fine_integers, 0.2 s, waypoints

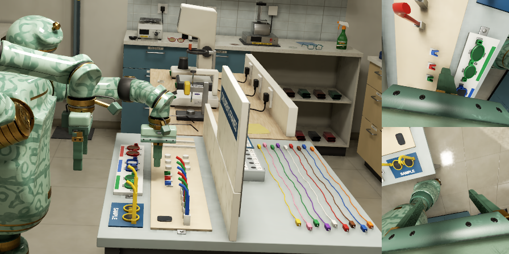R 286 -375 229, 0 0 -100, 0 -100 0, 110. L 486 61 67, 0 -1 -100, -100 0 0, 0. Base. Camera 436 -1864 751, 7 96 -28, 100 -6 6
28629,-37544,22880,31379,20,19,11000,48552,6087,6748,22169,-22189,156,0,0,0,0

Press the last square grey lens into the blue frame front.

28627,-37861,22750,31414,20,20,11000,48547,5824,6752,22185,-22211,120,17,-1,-2623,-3
